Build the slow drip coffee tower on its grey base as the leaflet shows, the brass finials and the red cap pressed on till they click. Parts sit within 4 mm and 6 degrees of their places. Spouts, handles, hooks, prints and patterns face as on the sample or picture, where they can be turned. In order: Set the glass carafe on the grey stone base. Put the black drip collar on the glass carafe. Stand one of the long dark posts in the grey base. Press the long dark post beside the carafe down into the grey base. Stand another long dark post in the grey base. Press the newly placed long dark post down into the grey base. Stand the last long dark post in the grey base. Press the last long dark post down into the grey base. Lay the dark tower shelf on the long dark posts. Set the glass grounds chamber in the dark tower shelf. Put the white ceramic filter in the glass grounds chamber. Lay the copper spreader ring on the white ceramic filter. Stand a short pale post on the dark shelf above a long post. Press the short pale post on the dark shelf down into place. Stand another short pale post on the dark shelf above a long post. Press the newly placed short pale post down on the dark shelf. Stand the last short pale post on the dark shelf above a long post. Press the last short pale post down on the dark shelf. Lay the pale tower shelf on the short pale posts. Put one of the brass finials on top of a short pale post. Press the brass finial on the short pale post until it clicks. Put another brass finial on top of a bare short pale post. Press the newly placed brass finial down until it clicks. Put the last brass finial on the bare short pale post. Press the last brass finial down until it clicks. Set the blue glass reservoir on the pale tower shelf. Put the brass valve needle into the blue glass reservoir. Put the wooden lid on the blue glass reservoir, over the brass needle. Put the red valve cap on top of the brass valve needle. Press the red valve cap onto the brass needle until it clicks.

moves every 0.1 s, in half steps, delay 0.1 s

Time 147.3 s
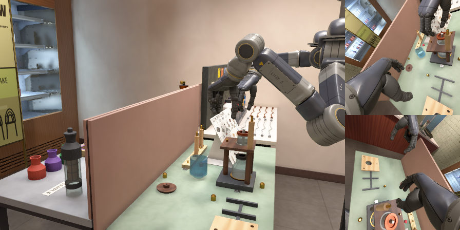C512 R571551524500600500414500449041t515520624i523576626m506576625r490540565l479539559e612507614 L544546470500600500548500412071t516497624i524410626m507410625r490460566l479461559e607545424

R443534577r500500501l500500501e534520545
R442538578500504500500e530520535
R443538577e529520530
R445540575e525522523
R445540575501502501500e522518520
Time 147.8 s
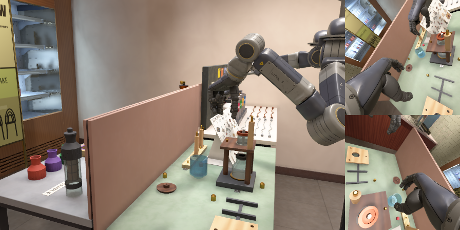C512 R554562545501600500413500451047t515516625i523578626m506578625r490540566l479539560e621513624 L544546470500600500548500412071t516497624i524410626m507410625r490460566l479461559e608545425

R444538578500504503500
R444538578499504501500
R446540577500504500500
R450540578
R457540582501502501500e508518500
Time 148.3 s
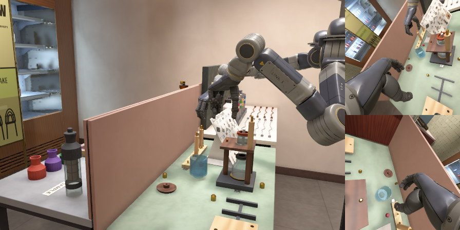C512 R540572565500600500411500454047t515516625i523578626m506578625r490540566l479539560e624519626 L544546470500600500548500412071t516497624i524410626m507410625r490460566l479461559e608545424

R468542588501504501500e511518503
R480542591e517522506
R491542592499502501500e521526508
R502540592499502501500e522526509
R511540589500504500500e527524511
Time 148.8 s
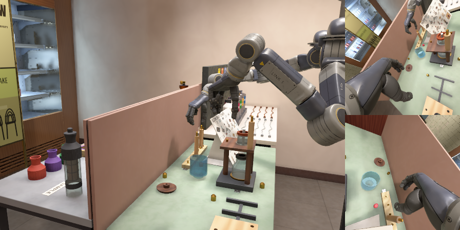C512 R533585592500600500410500456047t515516625i523578626m506578625r490540566l479539560e630525628 L544546470500600500548500412071t516497624i524410626m507410625r490460566l479461559e608545425

R512536577e522522506
R513532560e517518503
R510530540
R505524520
R504516504
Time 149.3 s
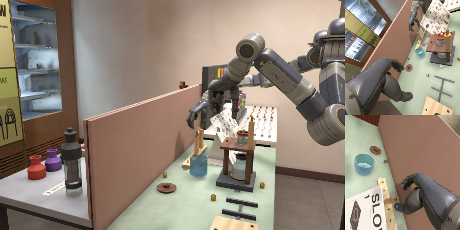C512 R535594607500600500410500457047t515516625i523578626m506578625r490540566l479539560e634530629 L544546470500600500548500412071t516497624i524410626m507410625r490460566l479461559e608545424

hold
hold
R503498500
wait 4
R500510500t500506500i500495500m500495500
R499522501
